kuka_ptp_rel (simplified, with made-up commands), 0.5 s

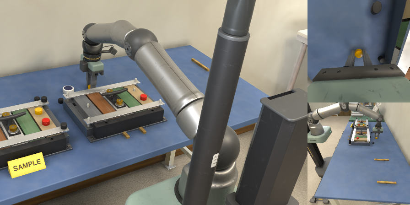R joints -2 66 -7 46 7 68 87, 749 -10 794, -1 0 -100, -100 0 1, 23. Torso joints 452. Base. Camera -492 622 1592, 68 -52 -52, -55 -83 11

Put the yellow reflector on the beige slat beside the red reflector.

PTP_REL {A1 0.06, A2 -3.54, A3 -0.20, A4 1.70, A5 -0.08, A6 1.82, A7 -0.30}
GRIP(10.3)
